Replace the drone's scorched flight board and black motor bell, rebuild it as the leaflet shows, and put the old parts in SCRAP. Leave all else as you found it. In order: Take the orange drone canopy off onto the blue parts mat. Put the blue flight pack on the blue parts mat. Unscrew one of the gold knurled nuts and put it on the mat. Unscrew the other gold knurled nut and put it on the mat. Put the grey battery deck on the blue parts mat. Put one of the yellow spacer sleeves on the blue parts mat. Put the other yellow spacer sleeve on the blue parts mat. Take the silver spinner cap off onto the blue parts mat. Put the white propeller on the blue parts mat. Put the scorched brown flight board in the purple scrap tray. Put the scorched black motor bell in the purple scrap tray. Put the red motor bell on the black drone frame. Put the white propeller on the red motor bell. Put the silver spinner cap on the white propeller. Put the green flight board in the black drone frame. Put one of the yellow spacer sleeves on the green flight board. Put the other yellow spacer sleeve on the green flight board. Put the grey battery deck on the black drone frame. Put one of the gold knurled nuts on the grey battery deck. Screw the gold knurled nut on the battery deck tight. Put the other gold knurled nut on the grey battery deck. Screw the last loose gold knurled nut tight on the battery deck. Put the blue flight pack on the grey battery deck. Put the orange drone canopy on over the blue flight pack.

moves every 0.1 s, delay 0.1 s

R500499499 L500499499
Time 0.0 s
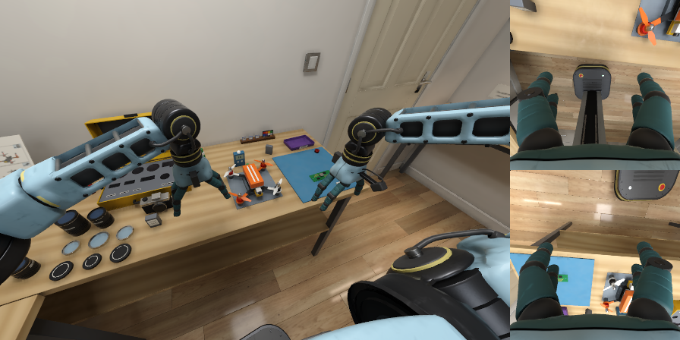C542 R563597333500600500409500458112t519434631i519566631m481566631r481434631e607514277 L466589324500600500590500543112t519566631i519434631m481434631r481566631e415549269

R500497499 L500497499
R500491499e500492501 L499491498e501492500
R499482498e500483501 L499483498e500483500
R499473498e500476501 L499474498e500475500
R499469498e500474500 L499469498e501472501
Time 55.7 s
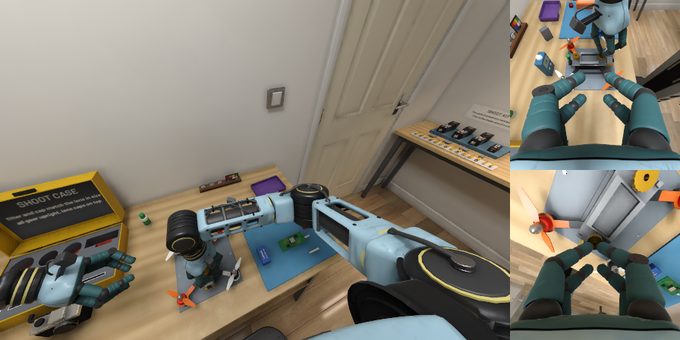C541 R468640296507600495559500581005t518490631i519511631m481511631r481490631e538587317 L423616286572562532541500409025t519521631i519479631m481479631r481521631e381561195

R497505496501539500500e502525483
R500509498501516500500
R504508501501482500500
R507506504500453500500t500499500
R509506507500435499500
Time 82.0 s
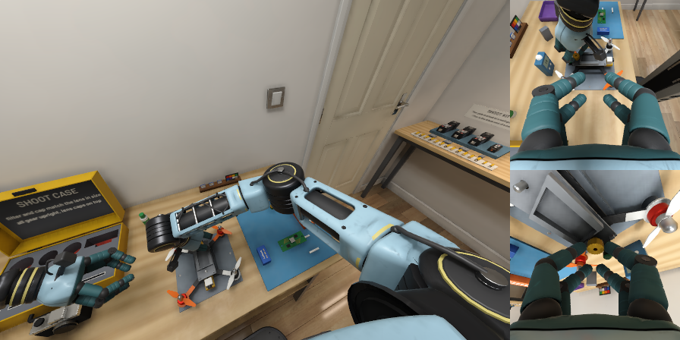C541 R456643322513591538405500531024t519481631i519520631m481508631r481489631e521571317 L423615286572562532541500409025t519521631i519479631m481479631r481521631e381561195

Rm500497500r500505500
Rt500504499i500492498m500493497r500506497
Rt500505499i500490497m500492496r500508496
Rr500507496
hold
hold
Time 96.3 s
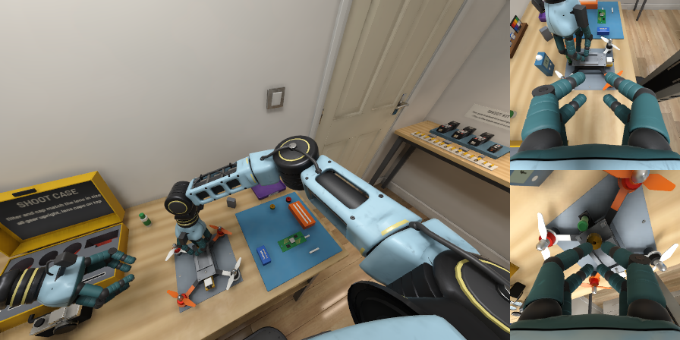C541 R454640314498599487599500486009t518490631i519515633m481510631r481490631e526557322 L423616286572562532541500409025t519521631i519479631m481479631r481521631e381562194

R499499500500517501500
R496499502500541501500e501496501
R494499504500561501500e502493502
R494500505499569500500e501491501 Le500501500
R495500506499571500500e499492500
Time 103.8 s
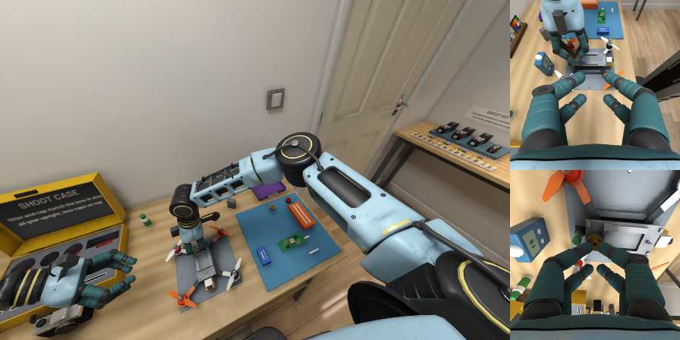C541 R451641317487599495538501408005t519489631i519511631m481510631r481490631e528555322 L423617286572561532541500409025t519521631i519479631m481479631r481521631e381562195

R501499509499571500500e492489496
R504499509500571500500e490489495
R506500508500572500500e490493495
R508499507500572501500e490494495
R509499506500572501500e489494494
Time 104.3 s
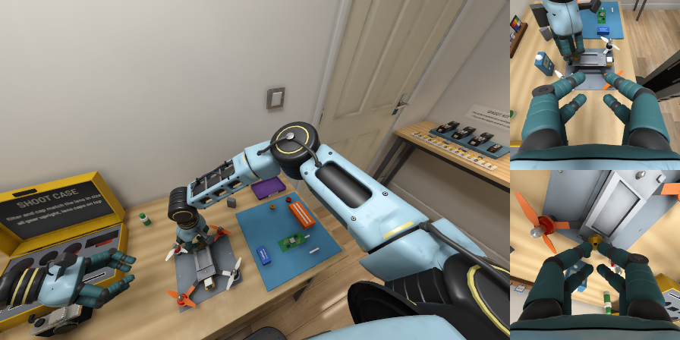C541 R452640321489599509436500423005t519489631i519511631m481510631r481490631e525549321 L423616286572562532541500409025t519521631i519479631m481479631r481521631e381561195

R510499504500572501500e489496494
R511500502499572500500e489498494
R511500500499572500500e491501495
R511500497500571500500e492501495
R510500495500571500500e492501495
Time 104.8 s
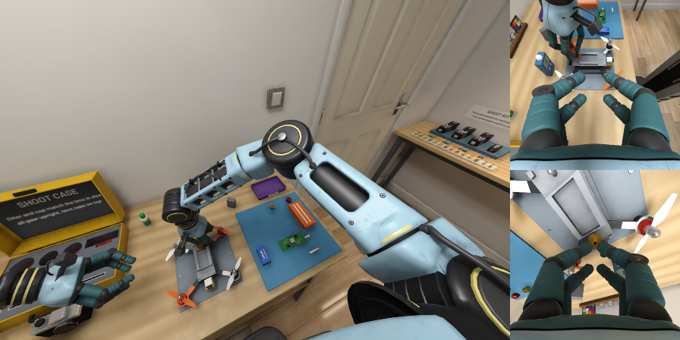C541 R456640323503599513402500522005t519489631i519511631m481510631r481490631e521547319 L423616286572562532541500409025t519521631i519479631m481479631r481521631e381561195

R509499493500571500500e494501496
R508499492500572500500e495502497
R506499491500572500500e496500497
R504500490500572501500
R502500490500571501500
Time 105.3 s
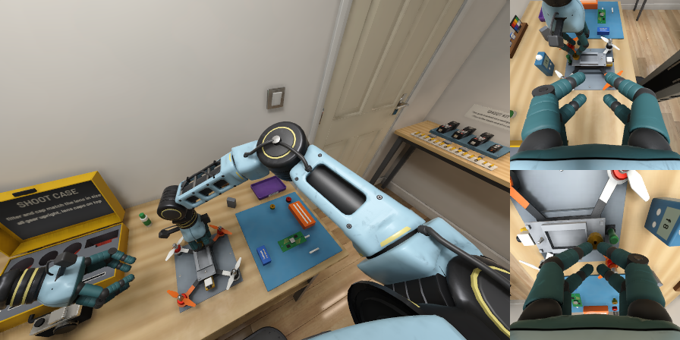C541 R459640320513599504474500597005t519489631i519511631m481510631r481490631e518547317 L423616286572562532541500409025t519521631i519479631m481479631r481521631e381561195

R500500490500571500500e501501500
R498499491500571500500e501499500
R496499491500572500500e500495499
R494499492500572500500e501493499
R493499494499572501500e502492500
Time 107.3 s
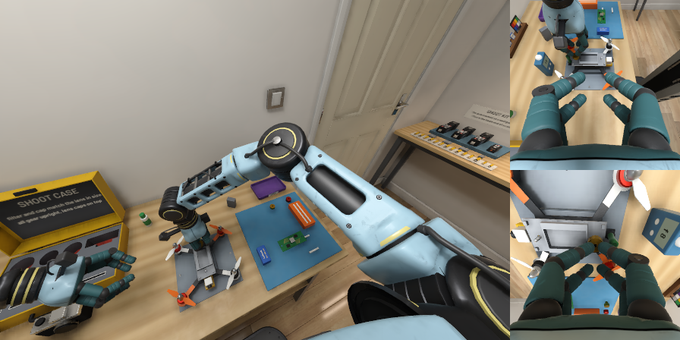C541 R458641321510599508445499584004t519492630i519512632m481510631r481490631e519547318 L423616287572561532541500409025t519521631i519479631m481479631r481521631e381561196

R494505506502427499500t499493503e503502502
R493506504502427499500t499493503e504501502
R493506502502426499500t499493503e505503503
R493506501502426499500t499492503e506506504
R493506499502427500500e508507505
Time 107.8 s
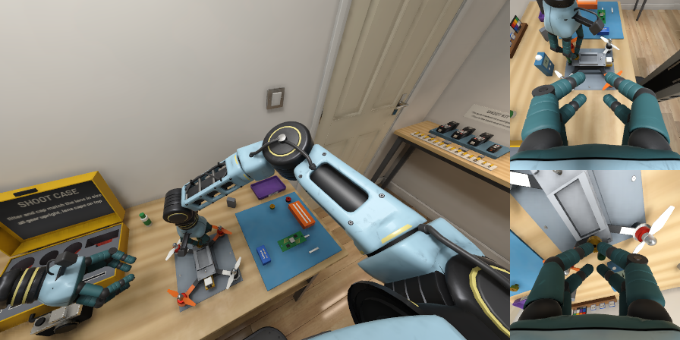C541 R454641323498599513401499489003t518491630i519510631m481510631r481490631e521548320 L423616287572561532541501409025t519521631i519479631m481479631r481521631e381561196

R493506497502427500500t500492504i500497499e509509505
R495506495502427500500i500498499e509511505
R496506494502427501500e509512505
R497506492501427501500t500492503i500500499e508513504
R499507491501427501500t500491503i500502500e506513503
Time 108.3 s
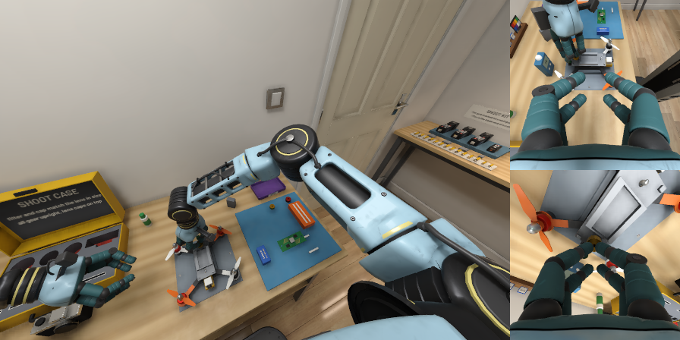C541 R451641321488599505463500407001t519491631i519508630m481510631r481490631e524550322 L423616287572562532541500409025t519521631i519479631m481479631r481521631e381561196

R501507491501427501500i500502501e504514502
R503507491500427501500i500502501e505516502
R505506492500427501500e503516501
R507506493499427501500e500516500
R509506494499426501500t499491503e498514499
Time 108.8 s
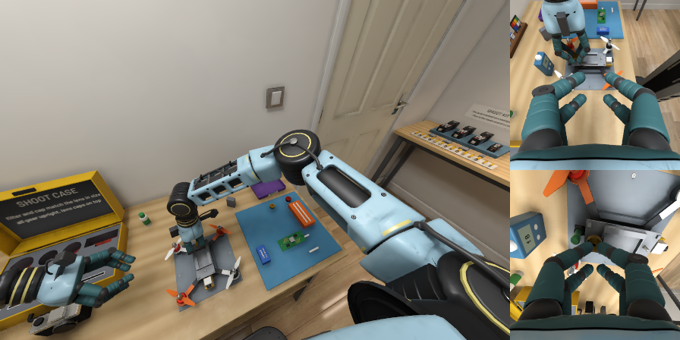C541 R451640316490599492565501424004t519490631i519510631m481510631r481490631e526554323 L423615287572562532541501409025t519521631i519479631m481479631r481521631e381561195

R509505495499433500500e498511498
R507500496499455500500
R504497498
R502497499
Rt500499500
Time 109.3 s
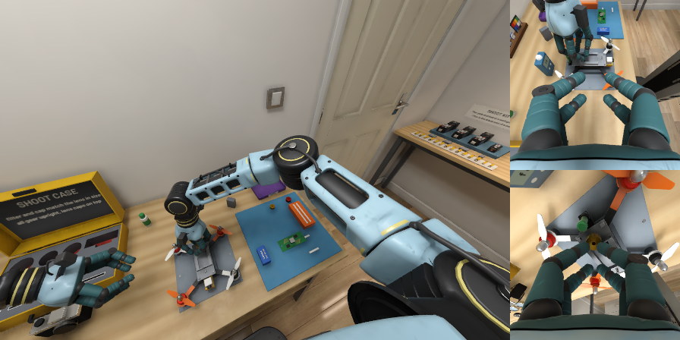C541 R454640314498599487599500485011t518483633i519510631m481510631r481490631e526557322 L423616286572562532541500409025t519521631i519479631m481479631r481521631e381561195

Rt500506498
Rt500507497
hold
R500499500500507500500
R497500501500529500500
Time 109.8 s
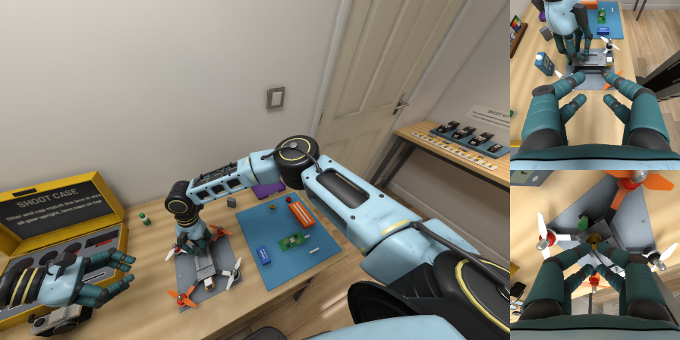C541 R454640314498599487599500486005t518489631i519510631m481510631r481490631e527557322 L423616286572562532541500409025t519521631i519479631m481479631r481521631e381561195

R494500503500551501500e501494501
R494500504500565501500
R494499505500570501500
R496499507499571501500e499491501
R497499509499572501500e495487498
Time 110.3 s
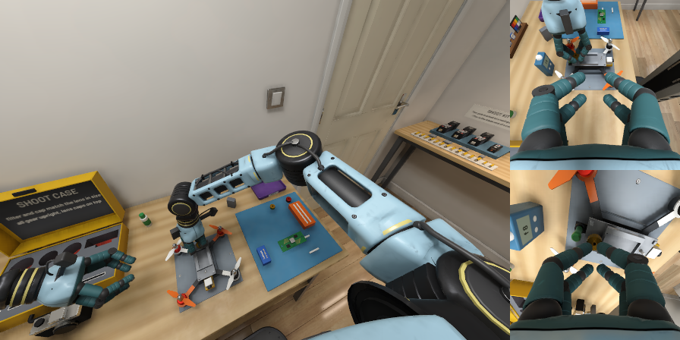C541 R451640316489599493558501418005t518489631i519510631m481510631r481490631e528554322 L423616286572561532541500409025t519521631i519479631m481479631r481521631e381561195

R499500509499572501500
R501499509500572500500
R504499509500572500500e492492496
R506499508500572500500e491492495
R508500507500572501500e489492494
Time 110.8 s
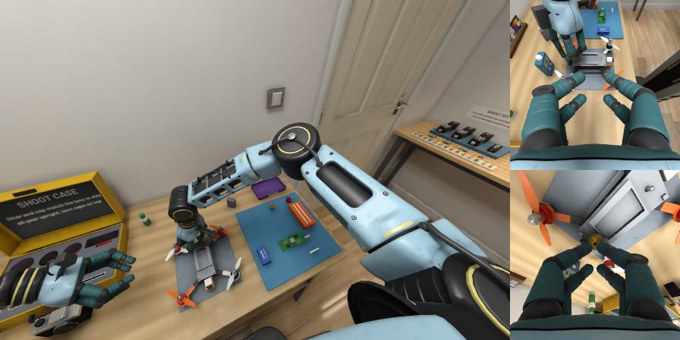C541 R451640321488599507454501411005t518489631i519510631m481510631r481490631e526550321 L423616286572561532541500409025t519521631i519479631m481479631r481521631e381561195

R509500506500572501500e490493494
R510499504499571501500e489495494
R511499502499571501500e490495494
R511499500500572500500
R511500497500572500500
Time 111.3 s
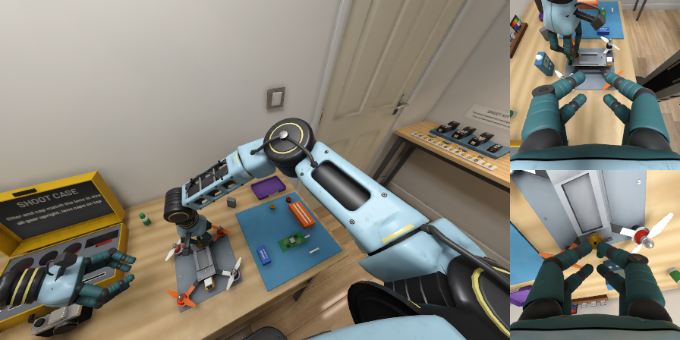C541 R455640323499599514400499500005t518489631i519510631m481510631r481490631e522546319 L423616286572562532541500409025t519521631i519479631m481479631r481521631e381561195

R510500495500572500500e491502495
R509500493500571500500e494502496
R508499492500571500500e493501496
R506499491500572500500e496501497
R504499490500572501500e496500498
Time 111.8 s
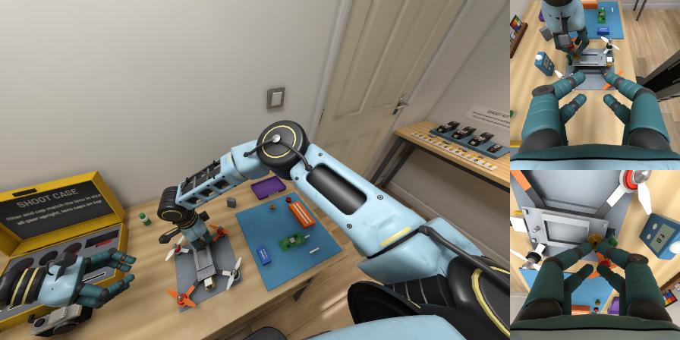C541 R459640321512599507454500589005t518489631i519510631m481510631r481490631e518546317 L423616286572562532541500409025t519521631i519479631m481479631r481521631e381561195

R502500490500572501500e498500499
R500500490500571501500
R498499491499571500500e505507504
R496499492499571500500
R495499492499572500500
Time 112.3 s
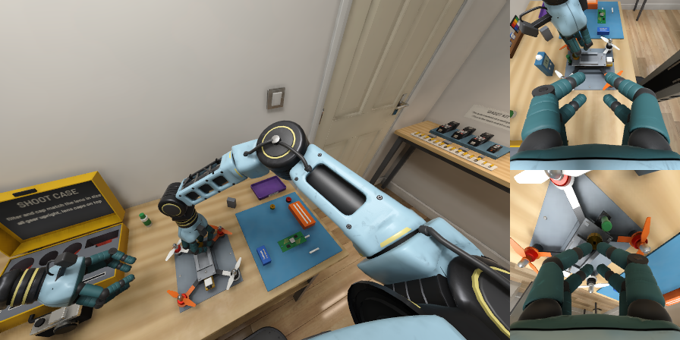C541 R458640316511599492557500582005t518489631i519510631m481510631r481490631e518546317 L423616286572561532541500409025t519521631i519479631m481479631r481521631e381561195

R493500494500572500500e502494500
R493501495500564500500e493483493
R496505498500542500500e490485491
R500508500500513500500e494497495
R505507501500477500500
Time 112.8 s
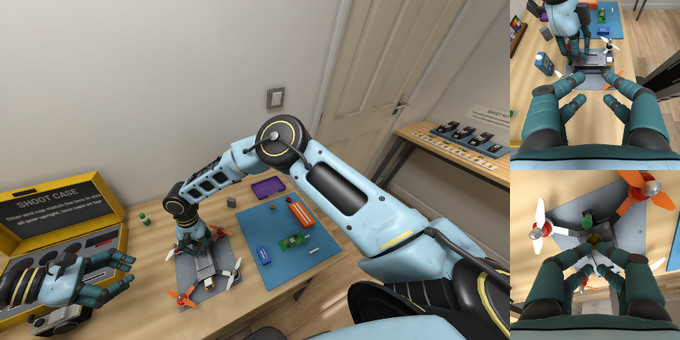C541 R455641314501599486600500506005t518489631i519510631m481510631r481490631e518543316 L423616286572561532541500409025t519521631i519479631m481479631r481521631e381561195

R509506502500449500500
R510506504500433500500t501500501
R510506506500428499500
R508506508500427499500
R508505508500427498500i500499500
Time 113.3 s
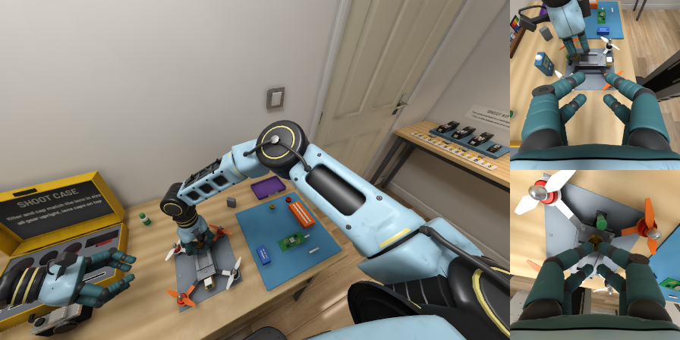C541 R458641316509599492566500575004t519491630i519512631m481510631r481490631e518546317 L423616287572562532541500409025t519521631i519479631m481479631r481521631e381561195

R507505509500427498500t500497502
R505505509500427498500t499496503i500498500
R502505510500427498500t499495503e498504499
R500505510501427498500e498502499
R498505509501427498500t499494503i500497499e500502500
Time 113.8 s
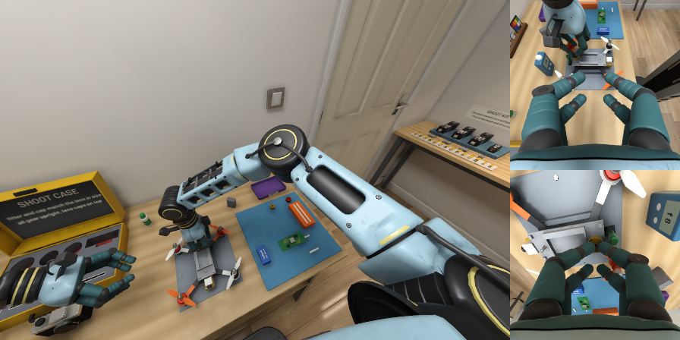C541 R458641321511599505464499593003t519493630i519512632m481510631r481490631e519549318 L423616287572562532541501409025t519521631i519479631m481479631r481521631e381561195

R496505508501427498500t498493503e503505502
R495506506502427498500e503504502
R494506505502427499500t498492503e505504503
R493506503502427499500e506503503
R493506501502427499500t499492504e507505504
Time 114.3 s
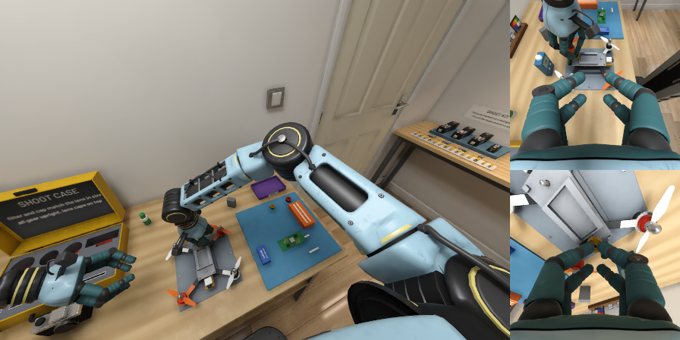C541 R455641323501599513401499512003t518492630i519511632m481510631r481490631e521548320 L423616287572561532541501409025t519521631i519479631m481479631r481521631e381561196

R493506499502427500500t499492504i500498499e506506504
R493506497502427500500t499491503i500498499e507507504
R494506495502427500500t500491503i500500499e508508504
R495506494502427501500i500501500e507510504
R497506493501426501500t500491503e507512504
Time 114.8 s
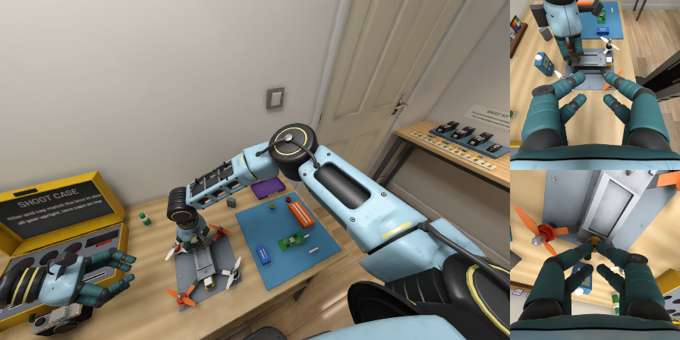C541 R451641321489599507444500417003t518490631i519509630m481510631r481490631e524550321 L423616287572562532541500409025t519521631i519479631m481479631r481521631e381561196

R499506492501426501500
R501506491500427501500
R503506491500427501500e506517502
R505506492500427501500e504516501
R507506493500427501500t499491503e501514500
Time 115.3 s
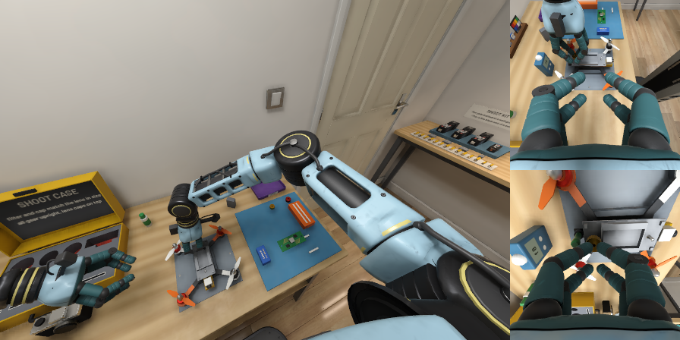C541 R451641317489599494547500412004t519490631i519510631m481510631r481490631e526554323 L423616287572562532541500409025t519521631i519479631m481479631r481521631e380561196

R509506494499427501500t499491504e499513499
R509505495499434500500e498510498
R507500496499455500500e499506499
R504497498e498501499
R502497499t500497501i500501501 Le500501501
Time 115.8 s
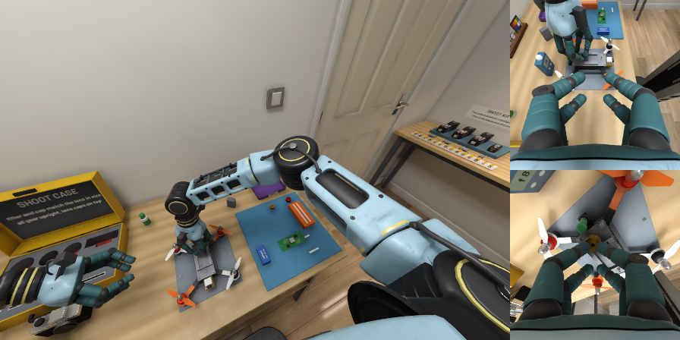C541 R454640314498599488599500483010t518484634i519510630m481510631r481490631e526557322 L423616287572561532541500409025t519521631i519479631m481479631r481521631e381561195

Rt501503499
Rt501507497
R502498499
Rt500504498
R500499500499506500500t500494499i500508500m500508500r500492500
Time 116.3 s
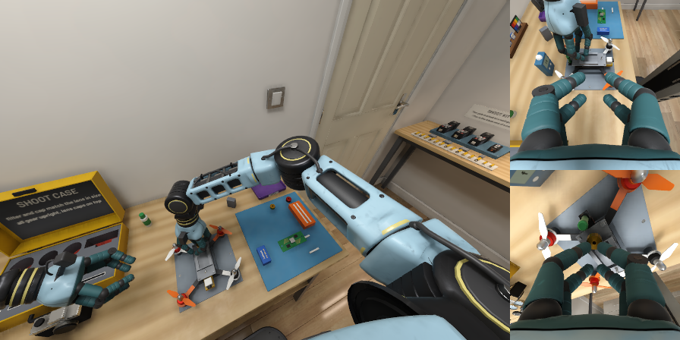C541 R454640314498599487599500486007t519488632i519511631m481510631r481490631e527557322 L423615286572562532541500409025t519521631i519479631m481479631r481521631e381561195

R497499501497527501500t500488500i500513500m500514500r500486500e502498501
R495499503496548502500
R495498505495562503500t500493500
R496498506495567504500e512491505
R497498507496568505500 Le500502501
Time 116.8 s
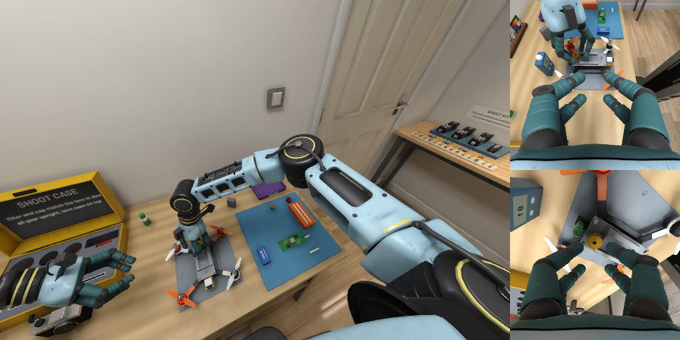C541 R452640315488598486576500435030t519477631i519523631m481523631r481477631e529557323 L423616286572561532541500409025t519521631i519479631m481479631r481521631e381561195

R498498508497568506500
R500499507498568506500e504483501
R502498507499568506500e499482499
R504498506500568506500e494484497
R505498506501568506500e488489495
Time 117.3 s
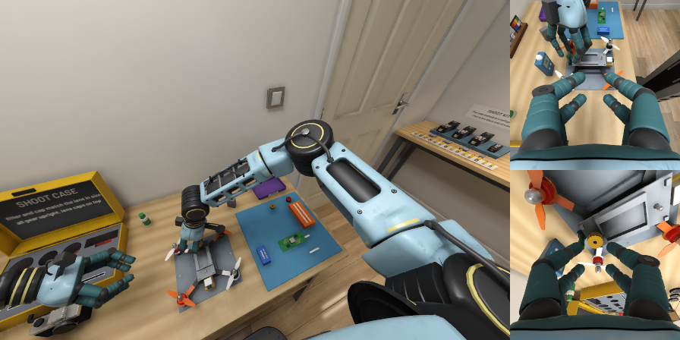C542 R451639319474596505483501401031t519476631i519524631m481524631r481476631e533549324 L423615286572562532541500409025t519521631i519479631m481479631r481521631e381561194

R506498505503568506500
R506498504504568505500
R507498503505568504500e475505489
R508498502505568503500e470508486
R508499500506568502500e467512483
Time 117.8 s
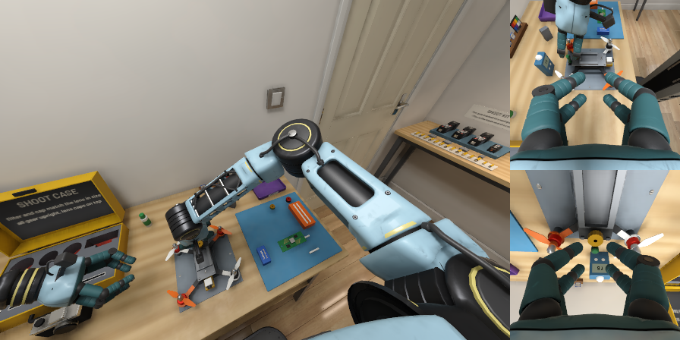C541 R454638322487594533407500464032t519476631i519524631m481524631r481476631e526547321 L423616286572562532541500409025t519521631i519479631m481479631r481521631e381561195

R507499498506561500500e471513483
R505499497504541500500e481510488
hold
hold
hold
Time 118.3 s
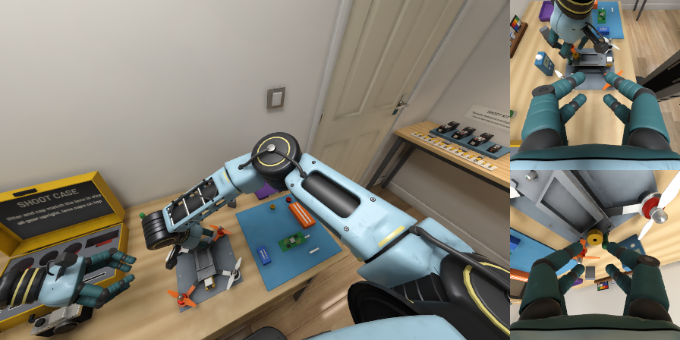C541 R456638322512591539405500530032t519476631i519524631m481524631r481476631e516552316 L423616286572561532541500409025t519521631i519479631m481479631r481521631e381561195

hold
R501506500500500500500
R501511500499501500500
R501514500
R501512500
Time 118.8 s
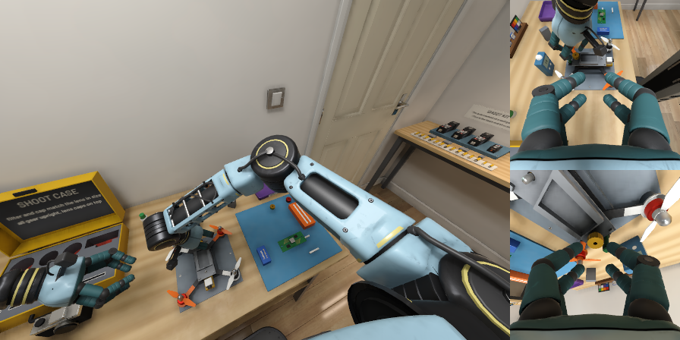C541 R456640322512591539405500531032t519476631i519524631m481524631r481476631e515553315 L423616286572561532541500409025t519521631i519479631m481479631r481521631e381561195

R501508500500500500500
hold
hold
hold
R501499499500499500500t500506500i500494500m500494500r500505500
Rm500490500
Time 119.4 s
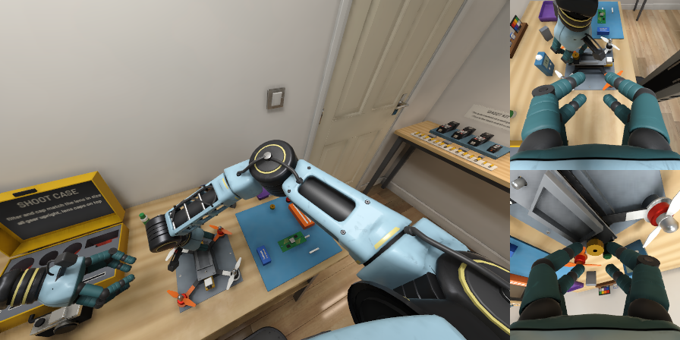C541 R456643322513591538405500531032t519476631i519524631m481524631r481476631e515555315 L423616286572562532541500409025t519521631i519479631m481479631r481521631e381561195

Rm500495500r500505500
Rt500506500i500494500m500495500r500505500
Ri500499500m500497500r500505500
Rt500503499i500496498m500497499r500503499
Rt500507497i500488496m500491497r500509497
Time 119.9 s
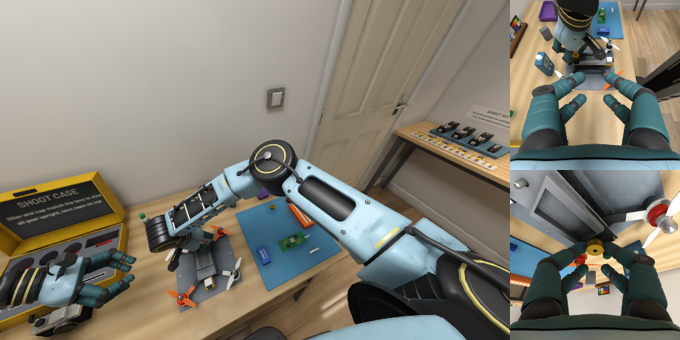C541 R456643322513591538405501530021t519482632i519519632m481516631r481483631e514555315 L423616286572562532541500409025t519521631i519479631m481479631r481521631e381561195

R501500500501497501500t500511495i500480492m500485494r500515494
R500500500501487501500t500513495i500479491m500484493r500516493
R499500500500475500500t500514495i500478491m500487494r500512494
R499500500500465500500m500491496e511488507
R498499500500461500500r500508496
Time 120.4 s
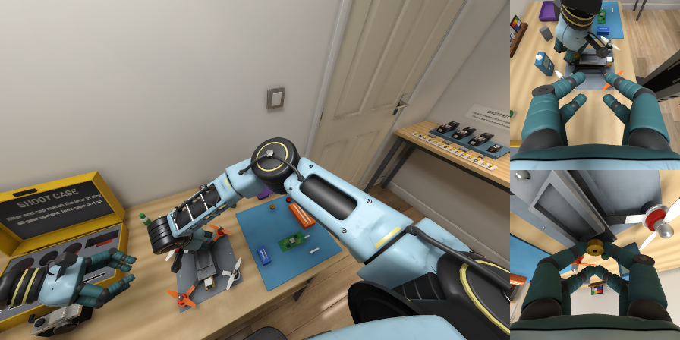C541 R455643322507591540401500517018t519483631i519517631m481505627r481494627e516554316 L423616286572561532541500409025t519521631i519479631m481479631r481521631e381561195

R498499499500460500500
R498499498500460500500
R498499498500461500500
R498499498500461500500e517490508
R498499497500461500500
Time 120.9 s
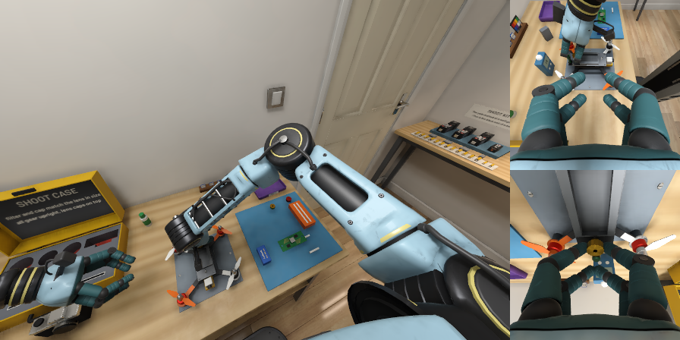C541 R453642322483591537409500458017t519484631i519517631m481505627r481494627e523548320 L423615286572561532541500409025t519521631i519479631m481479631r481521631e381561195

R499499497500460500500
R499500497500460500500e521502509
R499499497500462501500
R500499497500474501500
R501497498
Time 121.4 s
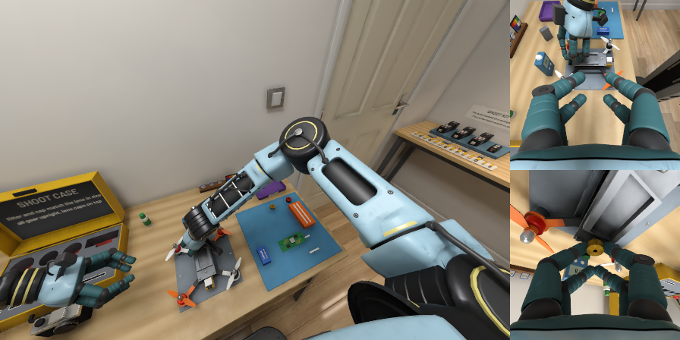C541 R452643321465591521449501414017t519484631i519517631m481505627r481494627e531547323 L423616286572561532541500409025t519521631i519479631m481479631r481521631e381561195

R501496499500496500500
R501496499
hold
hold
hold
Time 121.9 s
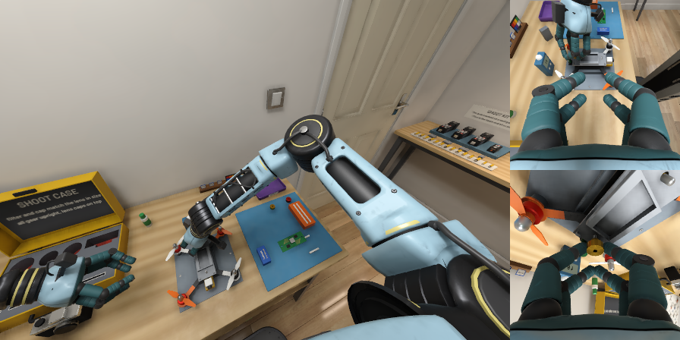C541 R451642320463591517460500409017t519484631i519517631m481505627r481494627e532547324 L423616286572561532541500409025t519521631i519479631m481479631r481521631e381561195

R502491500
R503484500500501500500
R509479503500503500500
R518481507500507500500
R531491513500511500500
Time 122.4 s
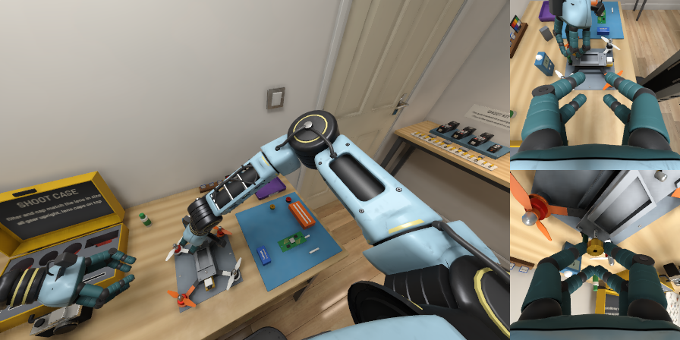C541 R452638321463591517458500409017t519484631i519517631m481505627r481494627e534544324 L423616286572561532541500409025t519521631i519479631m481479631r481521631e381561195

R542500519500516500500e535504508
R549509522500520500500e539512508
R552513524500523500500e542517507
R553515524500525500500e542523504
R553515524500526500500e541523501
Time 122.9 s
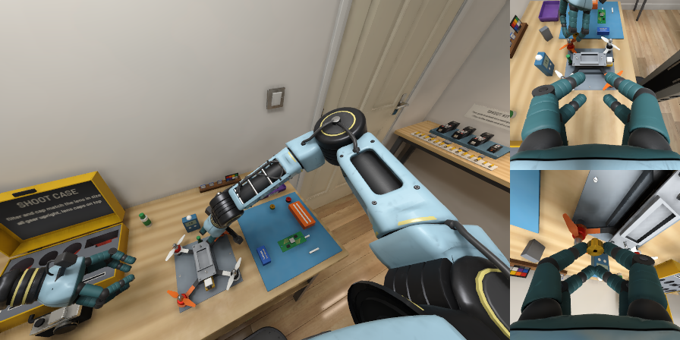C542 R469638329468591525438500422017t519484631i519517631m481505627r481494627e549545327 L423616286572561532541500409025t519521631i519479631m481479631r481521631e381561195

R552516523500526500500e540519499
R550517523500524499500e538522496 Le500500502
R543521519500520499500
R535525515500516499500
R522525509500511500500
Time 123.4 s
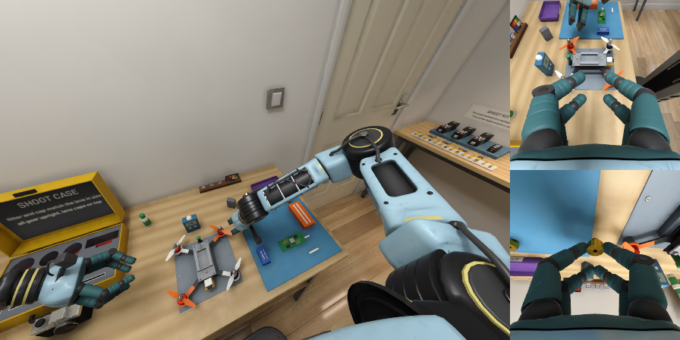C541 R491646339479591535414500450017t519484631i519517631m481505627r481494627e567555327 L423616286572562532541500409025t519521631i519479631m481479631r481521631e381561195

R511524504501507500500
R503519500
R501514499
R501508499500500500500
hold
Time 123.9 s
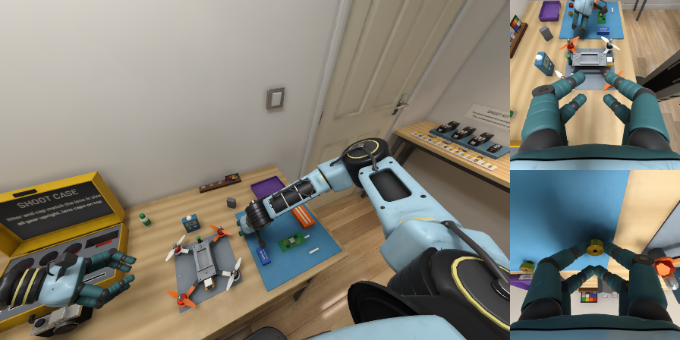C542 R497655342484591537409500459017t519484631i519517631m481505627r481494627e568561326 L423616286572562532541500409025t519521631i519479631m481479631r481521631e381561195

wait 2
Rt500510497i500483494m500494497r500506497
Rt500503499i500494498m500498499r500502499
Rt500499500i500501500m500501500r500499500
R500499499t500497500i500503500m500503500r500497500
R500493499t500495500i500505500m500505500r500495500
R500484499t500483500i500517500m500522503r500480503
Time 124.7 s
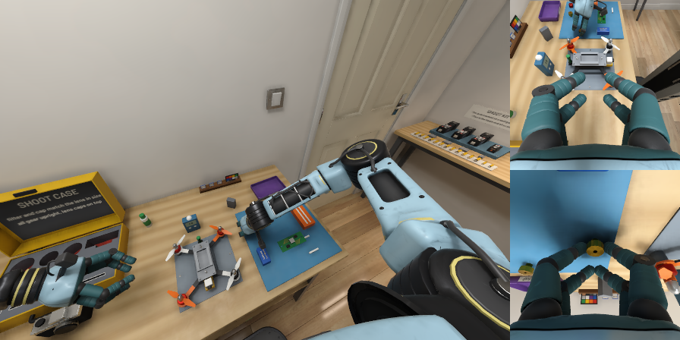C541 R497656342484591537409500459021t519482631i519519631m481507628r481492628e568562326 L423616286572562532541500409025t519521631i519479631m481479631r481521631e381562195

R498475497499500500500t500479499i500521499m500529503r500472503
R494470494498500499500t500484500i500516500m500526503r500475503
R484472485495500498500m500517501r500484501
R473476476492500496500i500503500r500492500e474487505 Le500502501
R464483468489500495500r500496500e460491506
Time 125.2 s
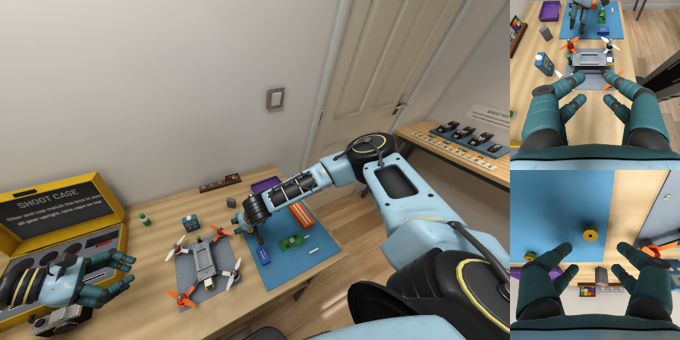C541 R494647340484592535409500459061t519461631i519538631m481535631r481465631e568557326 L423616286572562532541500409025t519521631i519479631m481479631r481521631e381561195

R458487464488500494500m500502500
R456489461486500494500
R455489460485500494500
R456490460485500494500
R457492461487500495500
